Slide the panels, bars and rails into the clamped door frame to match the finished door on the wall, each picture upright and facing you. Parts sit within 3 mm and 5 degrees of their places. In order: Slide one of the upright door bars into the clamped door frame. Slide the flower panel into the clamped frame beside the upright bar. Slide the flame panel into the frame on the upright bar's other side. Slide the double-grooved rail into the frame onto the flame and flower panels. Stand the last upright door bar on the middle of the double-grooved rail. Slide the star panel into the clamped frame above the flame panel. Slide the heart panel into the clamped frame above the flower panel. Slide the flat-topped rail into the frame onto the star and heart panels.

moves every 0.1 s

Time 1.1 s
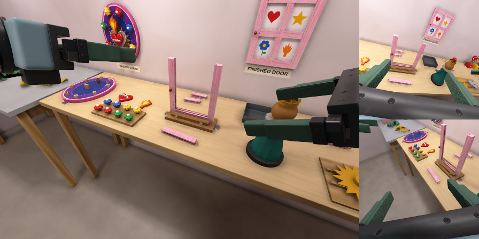C538 R531537301440551561570496572110e618564270 L467522324561530574579486440110e377557272

hold
R500497500 L500497500
R500491499e500492499 L500491499e498489497
R500483499e500484497 L500483499e496479495
R500477499501500500500e501478496 L500476499501500500500e496473494
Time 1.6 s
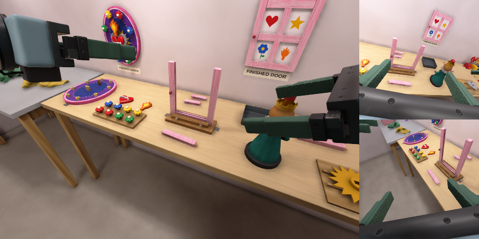C538 R531536302439551561570496572110e618565271 L467521325561529574579486440110e376557272

R500474499e500475498 L500473499e498471496
R500473500e499474499 L500472499e500472497
R500473500e499475499 L500474500e500473497
R500478500e500478497 L500478500e499476496
R500481500e501481495 L500481500e499479495
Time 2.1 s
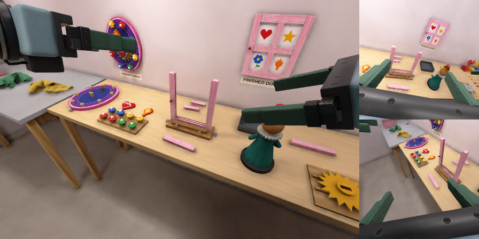C538 R530535306439550562569496572110e618563274 L467519329561529574579486440110e376555274

R500479500e501479494 L500480500e499477494
R500479500e501478493 L500479500e499476493
R500484501e502482490 L500484501e498478492
R500492502e503489490 L500493502499500500500e497485492
R500500502499500500500 L500501502
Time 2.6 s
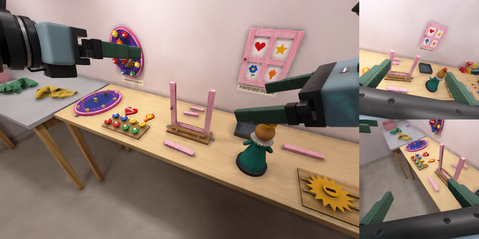C538 R530539312439551562570496572110e619566275 L467525334561530574579486440110e375556275

hold
hold
hold
hold
R501501514501499497460 L494506503497504498460
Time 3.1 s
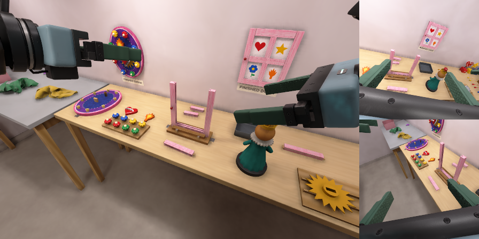C538 R530540312440551561569496572110e619566274 L467525334562530573578485440110e375556275

R501503530501498494460 L488513507493506495460
R500505544502497490460 L486515508486503489460
R501506553503497486460 L489512506480499483460
R503507557503495483460 L492511505476497480468
R503507558502494482461 L492511505475495480500
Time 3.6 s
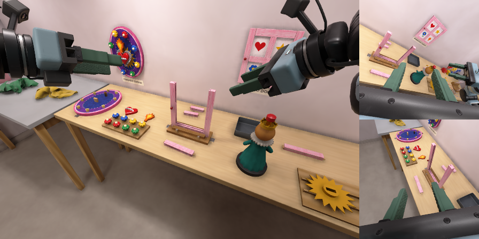C538 R531543336447561559562479576050e611563282 L461532338571533562569451447053e371562270

R502507557502495484500 L492512505474494481500
R502507553502495486500 L492512504474494481500
R502505543502496489500 L493511504474493482500
R502503530501498493500 L494510504474493483500
R501501516 L494510503474493484500
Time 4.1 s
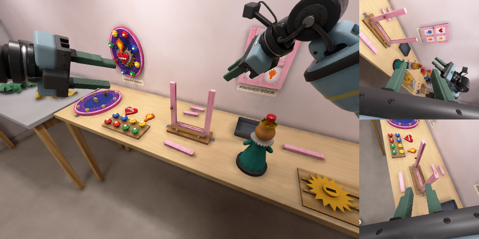C538 R532546362458571557549465580025e600556290 L457539340576536553546411495050e371566268

R501499506501500499500 L494511504473492484500
L494510504473491484500
L494510504473490485500e497498497
L494510504473490486500
L494510504473489486500
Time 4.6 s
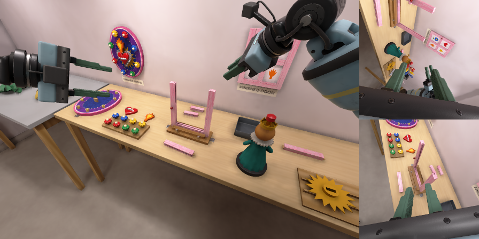C538 R532546362459571557548464580025e600556290 L453544342578540548515413548050e370566267

L494511504473489487500
L494511504473488487500
L494510504473488487500
L494510504473487488500
L494511505473486488500
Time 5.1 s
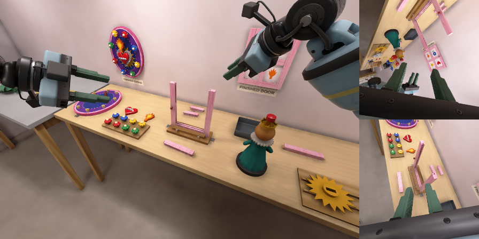C538 R532546362459571557548464580025e600556290 L451550344578544544485445582050e370567266

L494511505473486488500
L494511504473485489500
L494510504474484489500e498494499
L494510504474484489500
L494510504474484489500
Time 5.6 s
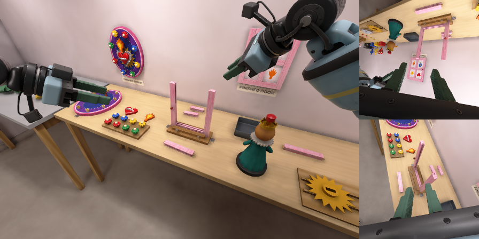C538 R532546362458571557548464580025e600556290 L447556347576550542450502587050e369566266

L494511505474483490500
L494511505475482490500
L494511505476481490500
L494511505476480490500
L494511505476480491500
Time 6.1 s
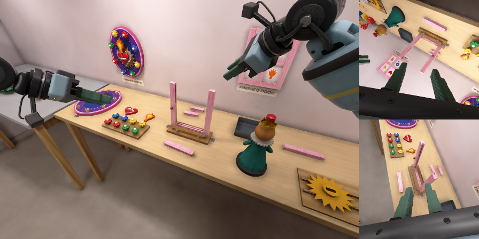C538 R532546362459571557548464580025e600556290 L444562350570556543430548553050e369565266

L494512505477480491500e499495500
L494512505477479490500
L493512506478478490500
L494512506479477491500
L494512506479477491500
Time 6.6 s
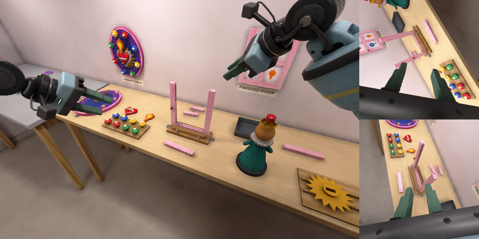C538 R532546362459571557548464580025e600556290 L440569353563563545430571497050e369564266

L494512505480476490500
L494513506481475490500
L494514507482475491500
L494514507483476491500e501498502
L494513507487481494500
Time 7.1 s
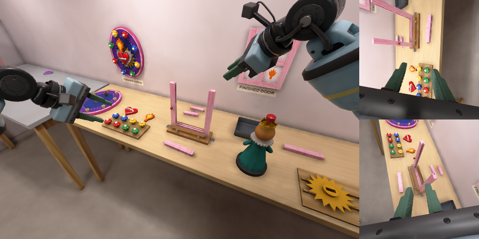C538 R532546362459571557548464580025e600556290 L437577356553570549456571445050e369563267

L494511506492486497500
L497507503496492498500
hold
hold
hold
B502501498
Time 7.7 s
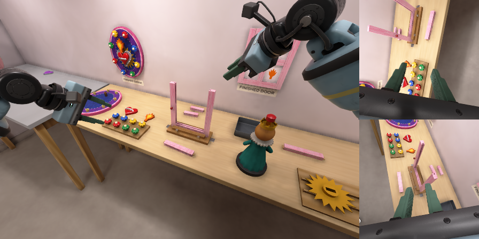C538 R532546362459571557548464580025e600556290 L436579357549571550464569437050e370564267

B509504492
B520507484
R499502503 B531511475
B540514467
B548517461
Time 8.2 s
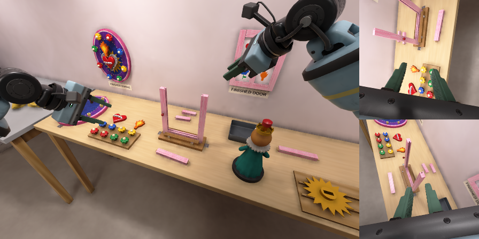C538 R532546362459571557548464580025e599556289 L436579357549571550463569437050e370564263

B554519456
B559520452
B562520450
B563520449
B561520450
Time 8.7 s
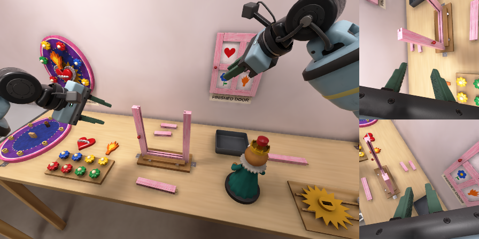C538 R532546362459571557548464580025e600556289 L436579357549571550463569437050e370564261

B558520452
B554519456
B547516461
B539513467
B531511475
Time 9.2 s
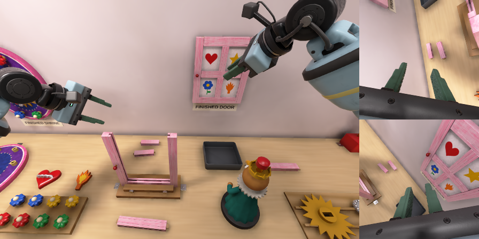C538 R532546362458571557548464580025e600556289 L436579357549572549463569437050e370563264

B521508483
B510504491
hold
hold
hold
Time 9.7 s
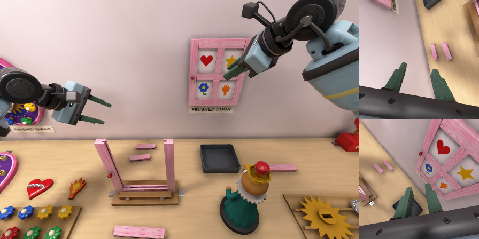C538 R532546362458571557548464580025e599556291 L436579358549571550463569438050e369564268

hold
hold
hold
hold
L493509491499499499500
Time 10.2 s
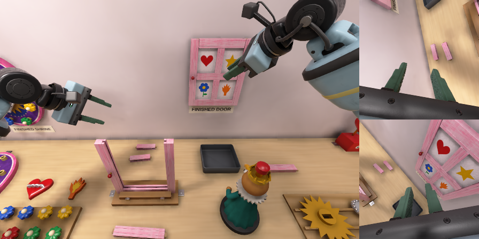C538 R532546362458571557548464580025e600556290 L436579357550571550464569437050e370564267

L486520484498498496500
L484525481498499488500
L488526482498502479500
L495529488497505474500
L502532496494505472500
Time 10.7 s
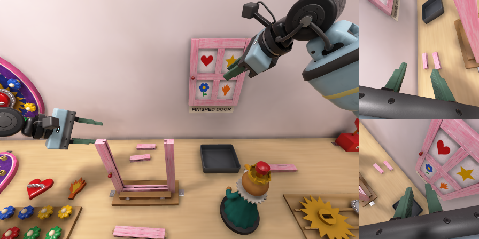C538 R532546362458571557548464580025e600556291 L430594349572554545486574434050e362571253

L513536507488505474500
L522540515481504479500
L527541518475501489500
L528540517472498500500
L526537515471494507500
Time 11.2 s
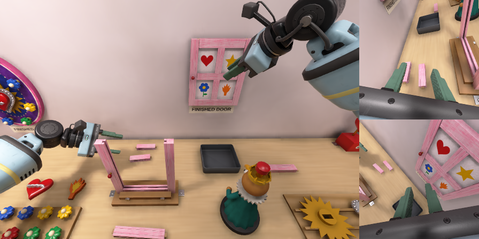C538 R532546362459571557548464580025e600556290 L442616356584550523500542409050e377584266

L522534513473491511500e526489533
L519531511475491514500
L517529510478491514500
L514524508483491512500
L510517506488493509500
